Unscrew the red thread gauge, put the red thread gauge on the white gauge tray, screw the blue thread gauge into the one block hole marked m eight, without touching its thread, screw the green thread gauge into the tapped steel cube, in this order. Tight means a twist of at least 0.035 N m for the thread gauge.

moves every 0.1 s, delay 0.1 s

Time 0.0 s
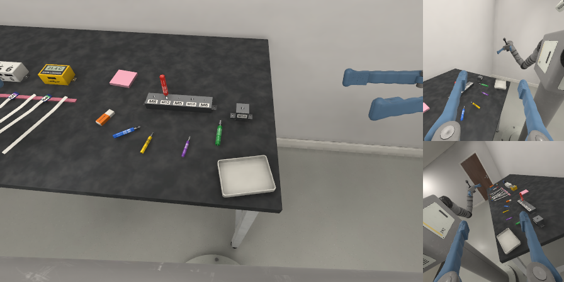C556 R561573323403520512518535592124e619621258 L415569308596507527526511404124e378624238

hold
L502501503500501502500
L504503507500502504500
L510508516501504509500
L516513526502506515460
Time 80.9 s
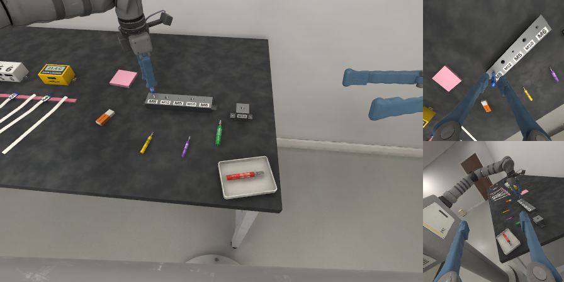C556 R561573323403520512518535592124e619621258 L450624388500600500556500417023e400545323

L500500500500423500477
L500501500500443500500
hold
hold
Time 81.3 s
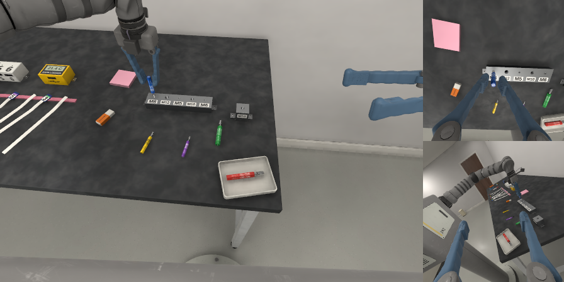C556 R561573323403520512518535592124e619621258 L450624388500600500599500485023e400547323

hold
hold
L500500500500504500500
L500500500500525500500
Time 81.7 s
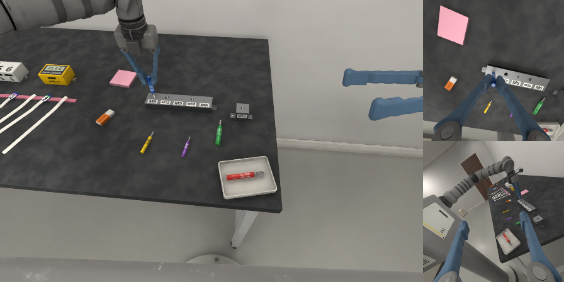C556 R561573323403520512518535592124e619621258 L450624388500600500600500497009e400547323

L500500500500549500500
L500500500500567500500
L500500500500576500500
L500500500500579500500
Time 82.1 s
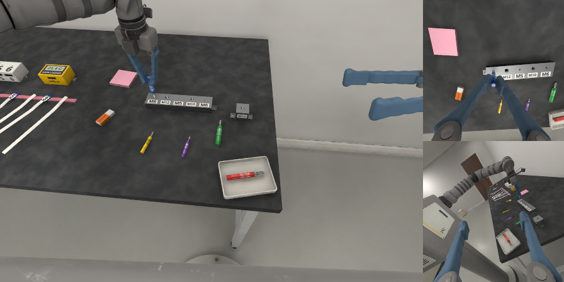C556 R561573323403520512518535592124e619621258 L450624388500600500590500457009e400546323

L499500500500581500500
L499500500500581500500
L499500500500581500500
L500500500500581500500
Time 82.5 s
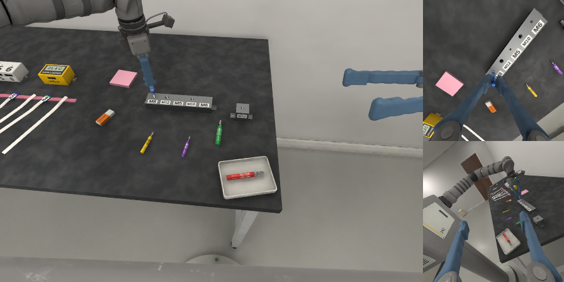C556 R561573323403520512518535592124e619621258 L450624388500600500524500403009e400544323

L500500500500581500500
L500500500500582500500
L499500500500582500500
L499500500500582500500
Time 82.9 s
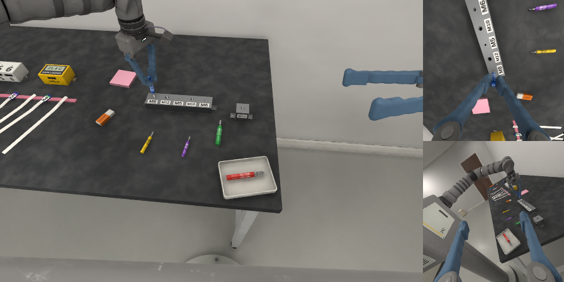C556 R561573323403520512518535592124e619621258 L450624388500600500440500420009e401542323

L500500500500577500500
L500500500500556500500
L500500500500532500500
hold
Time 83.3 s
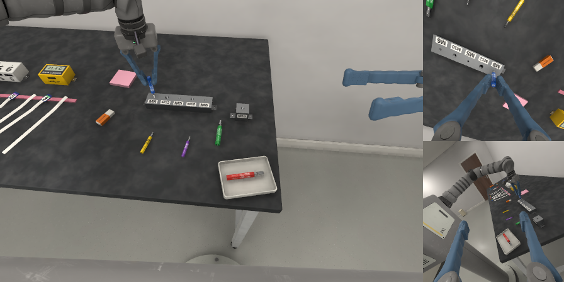C556 R561573323403520512518535592124e619621258 L450624388500600500400500491009e402540323

hold
hold
hold
L500500500500500500514
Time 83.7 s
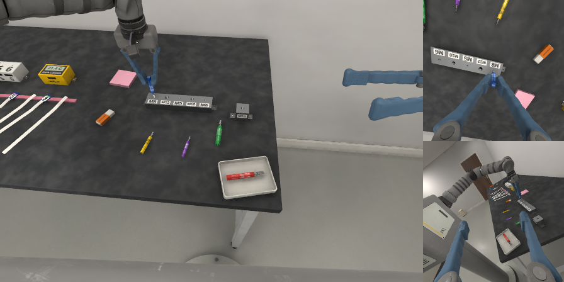C556 R561573323403520512518535592124e619621258 L450624388500600500400500503009e402540323

hold
hold
hold
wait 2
L500500500500496500500
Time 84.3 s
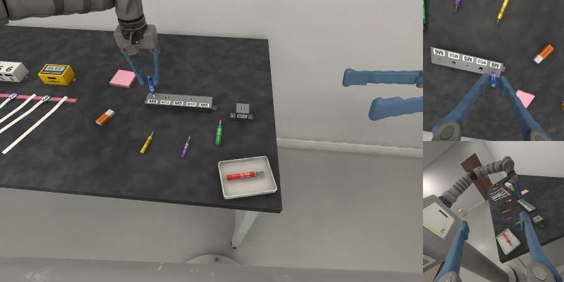C556 R561573323403520512518535592124e619621258 L450624388500600500400500503023e402540323

L500500500500476500500
L500500500500452500500
L500500500500434500500
L500500500500426500500
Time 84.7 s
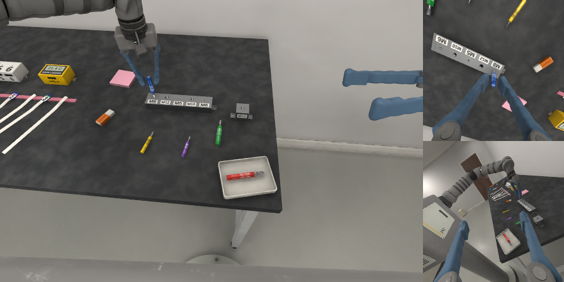C556 R561573323403520512518535592124e619621258 L450624388500600500404500473023e402540323

L500500500500423500500
L500500500500422500500
L500500500500421500500
L500500500500421500500
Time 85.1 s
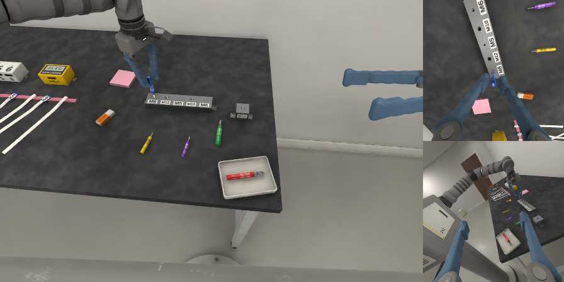C556 R561573323403520512518535592124e619621258 L450624388500600500456500410023e401542323

L500500500500421500500
L500500501500421500500
L500500500500421501500
L500500500500421500500
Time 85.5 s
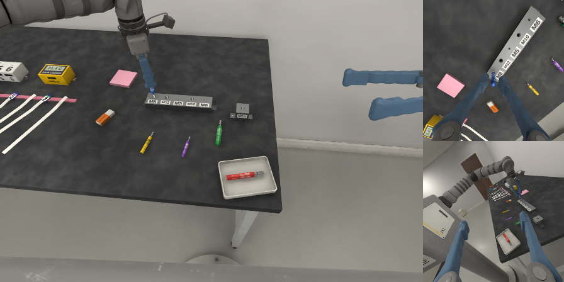C556 R561573323403520512518535592124e619621258 L450624388500600500541500409023e400544323

L500500500500421500500
L500500500500421500500
L500500500500421500500
L500500500500421500500
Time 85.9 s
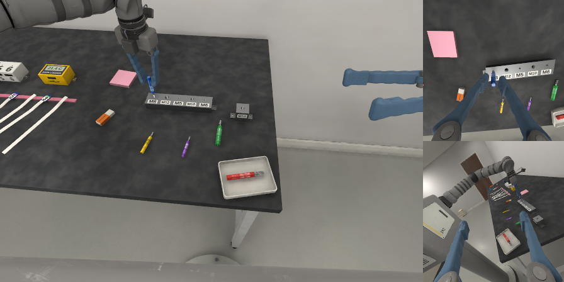C556 R561573323403520512518535592124e619621258 L450624388500600500596500473023e400546323

L499500500500421500500
L499500500500421500500
L500500500500421500500
L500500500500421500500
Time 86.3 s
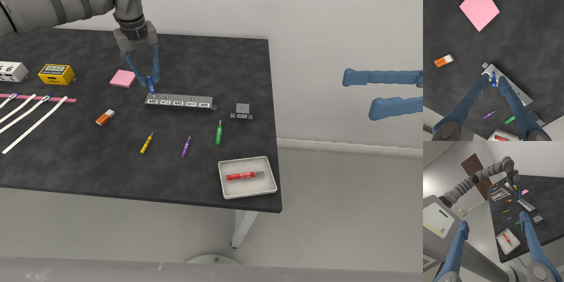C556 R561573323403520512518535592124e619621258 L450624388500600500583500556023e399549323

L500500500500421500500
L500501500499421500500
L500501500499421500500
L500500500500425500477
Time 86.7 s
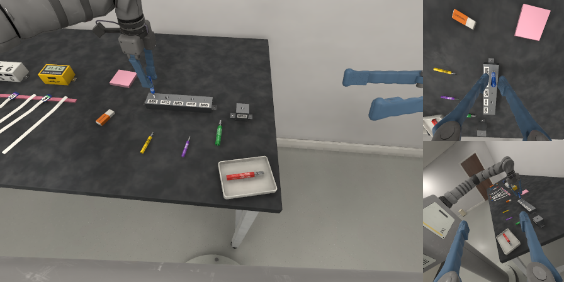C556 R561573323403520512518535592124e619621258 L450624388500600500510500600023e398552323

L501500500500445500500
hold
L500500500500487500500
hold
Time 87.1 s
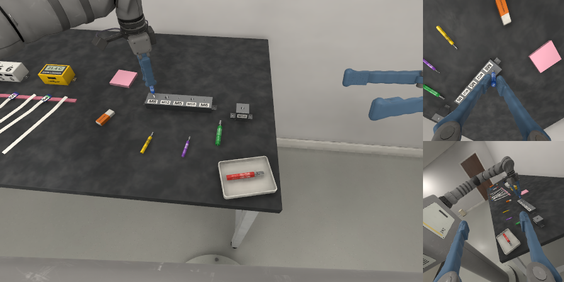C556 R561573323403520512518535592124e619621258 L450624388500600500454500589010e398555323

hold
L500500500500504500500
L500500500500524500500
L500500500500548500500
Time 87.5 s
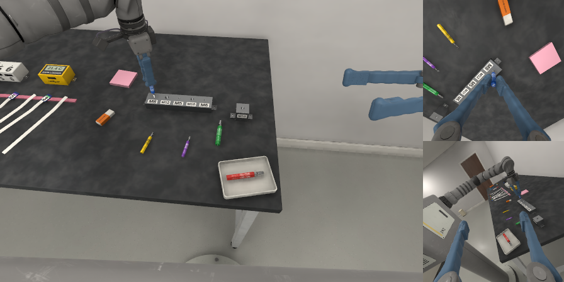C556 R561573323403520512518535592124e619621258 L450624388500600500455500589009e398555323

L500500500500566500500
L500500500500575500500
L500500500500578501500
L500500500500580501500
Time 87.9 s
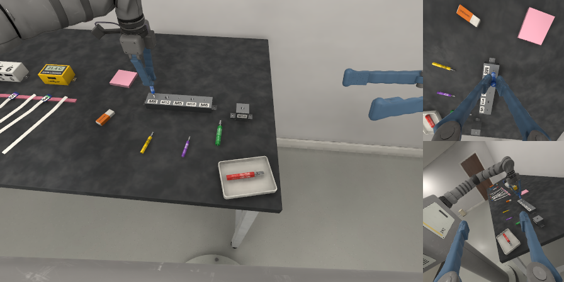C556 R561573323403520512518535592124e619621258 L450624388501600500522500597009e399552323

L500500500500580500500
L500500500500580500500
L500500500500580500500
L500500500500580500500
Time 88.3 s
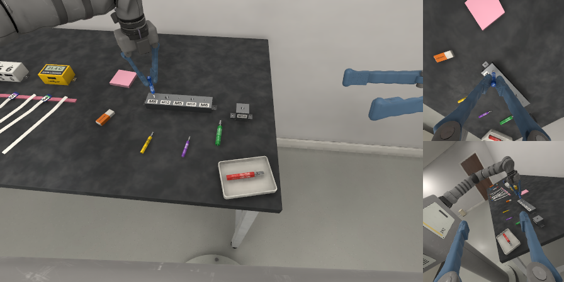C556 R561573323403520512518535592124e619621258 L450624388500600500590500545009e399549323

L500500500500580500500
L500500500500579500500
L500500500500579500500
L500500500500580500500
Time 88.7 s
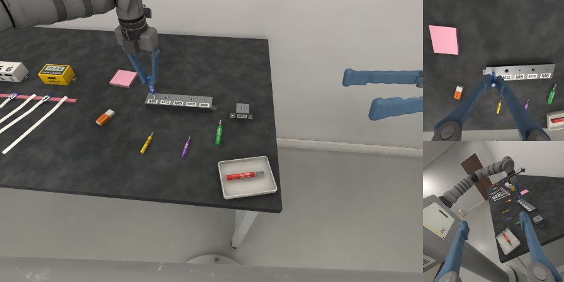C556 R561573323403520512518535592124e619621258 L450624388500600500591500459009e400546323

L500500500500580500500
L500500500500580500500
L500500500500580500500
L499500500500580500500
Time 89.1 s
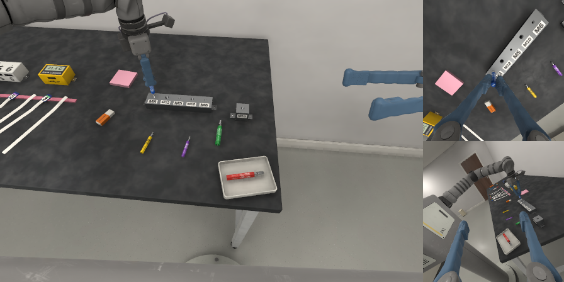C556 R561573323403520512518535592124e619621258 L450624388500600500527500404009e401544323

L499500500500580500500
L499500500500580500500
L500500500500579500500
L500500500500579500500
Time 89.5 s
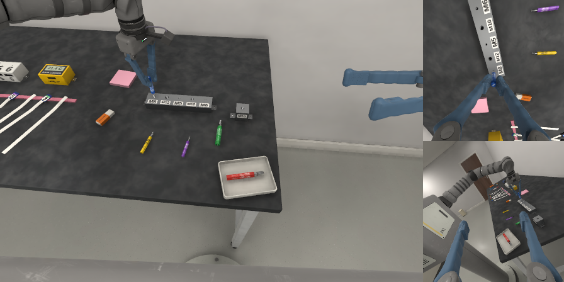C556 R561573323403520512518535592124e619621258 L450624388500600500442500418009e401542323

L500500500500580500500
L500500500500576500500
L500500500500556500500
hold
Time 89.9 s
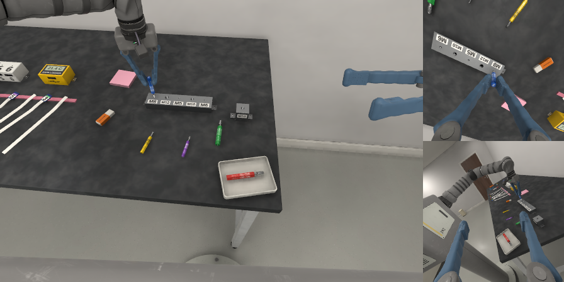C556 R561573323403520512518535592124e619621258 L450624388500600500401500490009e401540323

hold
hold
hold
hold
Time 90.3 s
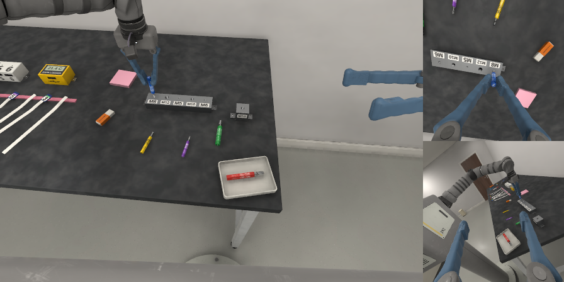C556 R561573323403520512518535592124e619621258 L450624388500600500400500508009e402540323

L500500500500500500514
hold
hold
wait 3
L500500500500496500500
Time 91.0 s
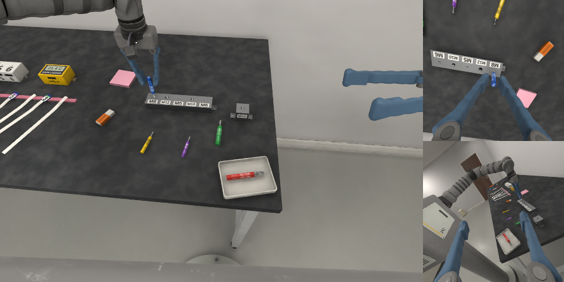C556 R561573323403520512518535592124e619621258 L450624388500600500400500508023e402540323

L500500500500476500500
L499500500500453500500
L499500500500434500500
L500500500500426500500
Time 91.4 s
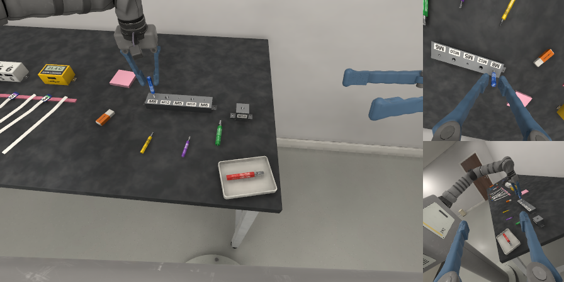C556 R561573323403520512518535592124e619621258 L450624388500600500401500487023e401540323

L500500500500423500500
L500500500500422500500
L500500500500421500500
L500500500500421500500
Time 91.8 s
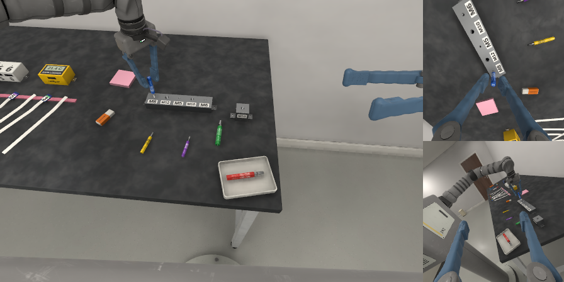C556 R561573323403520512518535592124e619621258 L450624388500600500443500418023e401541323

L500500500500421500500
L500500500500421500500
L500500500500421500500
L500500500500421500500
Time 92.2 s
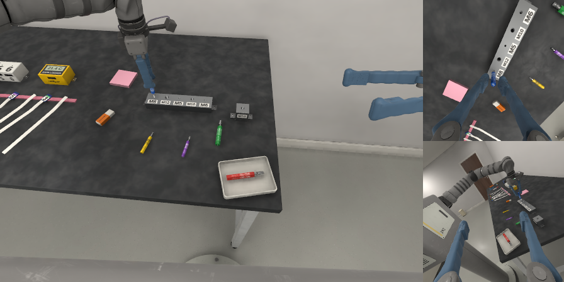C556 R561573323403520512518535592124e619621258 L450624388500600500526500403023e401543323

L500501500500421500500
L500500501500421500500
L500500500500421500500
L500500500500421500500
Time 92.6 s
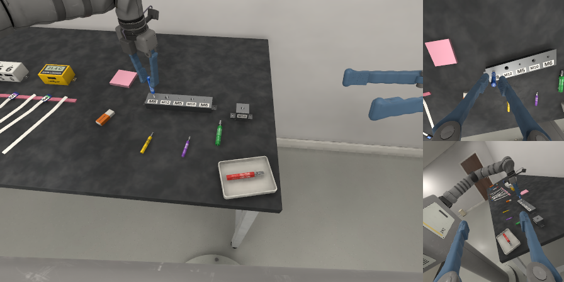C556 R561573323403520512518535592124e619621258 L450624388500600500591500458023e400546323

L500501500500421500500
L500500500500421500500e498512500
L500500500500421500500e498513500
L500500500500421501500
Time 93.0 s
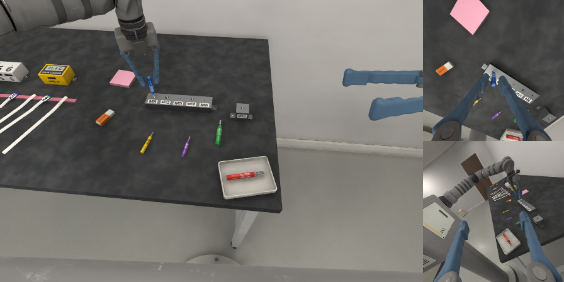C556 R561573323403520512518535592124e619621258 L450624388500600500591500542023e399548323

L500500500500421501500
L500500500500421500500
L500500500500421500500
L500500499500425500477
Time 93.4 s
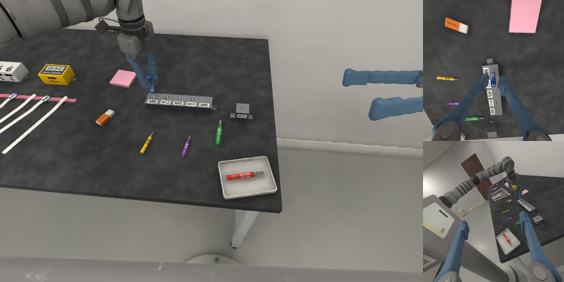C556 R561573323403520512518535592124e619621258 L450624388500600500526500597023e399552323

L501500500500445500500
hold
L500501500500487500500
hold
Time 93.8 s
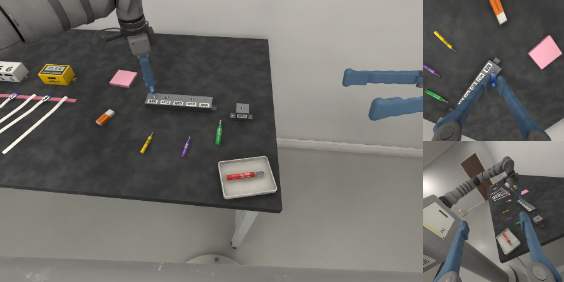C556 R561573323403520512518535592124e619621258 L450624388500600500461500592010e398555323

hold
L500500500500504500500
L500500500500524500500
L500500500500547500500
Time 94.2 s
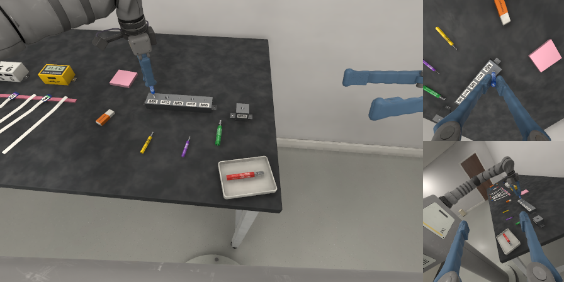C556 R561573323403520512518535592124e619621258 L450624388500600500458500591009e398555323

L500501500500566500500
L500501500500574500500
L500501500500578500500
L500501500500579500500
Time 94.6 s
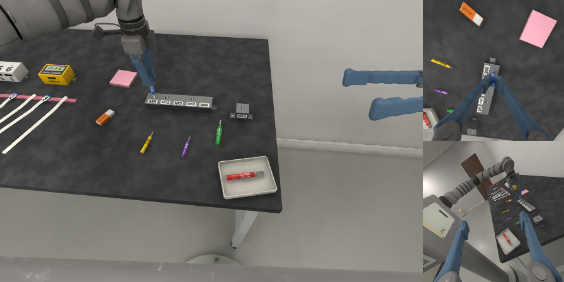C556 R561573323403520512518535592124e619621258 L450624388500600500517500599009e399553323

L500501500500579500500
L500500500500579500500
L500500500501579500500
L500500500501579500500
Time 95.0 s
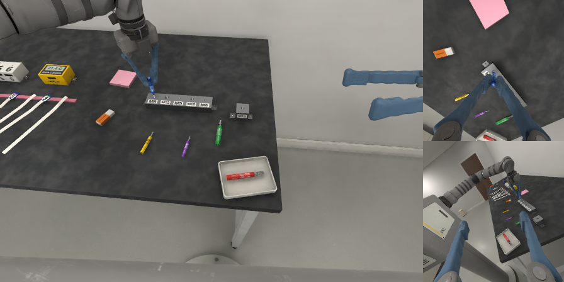C556 R561573323403520512518535592124e619621258 L450624388500600499586500551009e399549323

L500500500501579500500
L500500500500579500500
L500500500500579500500
L500500500500579500500
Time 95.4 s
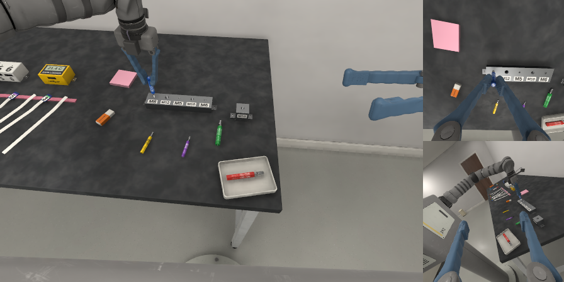C556 R561573323403520512518535592124e619621258 L450624388500600500594500467009e400546323

L500501500500579500500
L500501500500579500500
L499501500500579500500
L499501500500579500500
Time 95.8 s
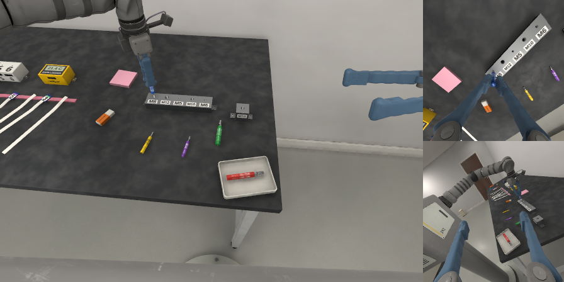C556 R561573323403520512518535592124e619621258 L450625388500600500535500406009e400544323

L500501500500579500500
L500501500500579500500
L500501500500579500500
L500501500500579500500
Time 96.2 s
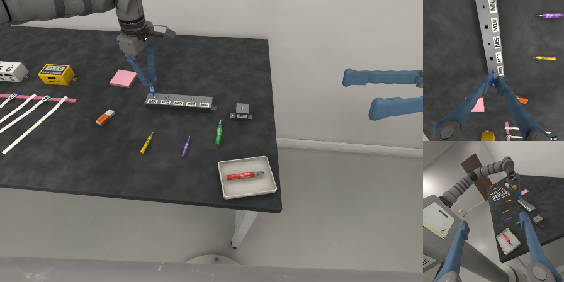C556 R561573323403520512518535592124e619621258 L450625388500600500451500413009e401542323

L500500500500579500500
L500500500500575500500
L500500500500555500500
hold
